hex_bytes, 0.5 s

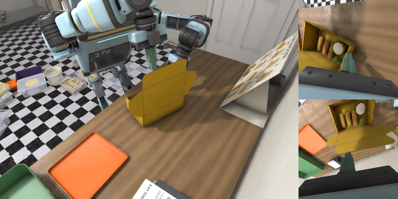R -1 351 533, 14 97 -22, 83 1 55, 0. L 84 556 725, -35 91 -21, 66 40 64, 0. Base. Camera 642, -3 69 73, 100 4 0

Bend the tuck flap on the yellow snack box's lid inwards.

8AB7F887C7FA8367FFFFF7F3829885800800800FFF800800800
